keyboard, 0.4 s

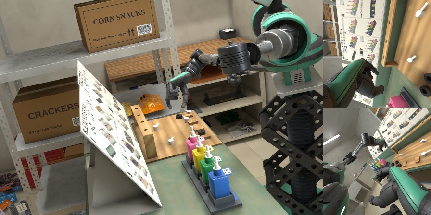R 286 524 1657, 45 1 -89, -89 1 -45, 51, tips 15 14 124, 24 80 126, 6 80 125, -10 40 66, -21 39 60. L -30 519 1413, -11 73 -67, 99 6 -9, 21, tips 15 -22 125, 15 -72 126, 7 -43 74, -10 -41 66, -22 -39 59. Base. Camera 707, -6 34 94, 99 17 0

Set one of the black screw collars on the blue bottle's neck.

R> x1 L> d16 r10 s7 i16 q17
